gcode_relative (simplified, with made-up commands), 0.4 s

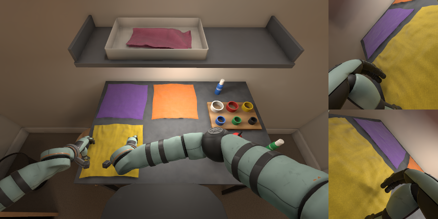R 336 140 30, 0 0 -100, 100 1 0, 57, tips 13 4 104, 18 74 105, 3 74 105. L 335 334 30, 1 0 -100, -100 -1 -1, 58, tips 13 -4 104, 18 -74 105, 4 -75 105. Base. Head 0 52. Camera 97 3 691, 57 0 -82, 0 -100 0

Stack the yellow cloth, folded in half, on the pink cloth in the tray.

T1 G91 G1 X-0.1 Y-0.2 Z-5.6 A0.0 B0.0 C0.0 S57.8
T2 G91 G1 X0.3 Y0.1 Z-5.5 A0.0 B0.0 C0.0 S57.9
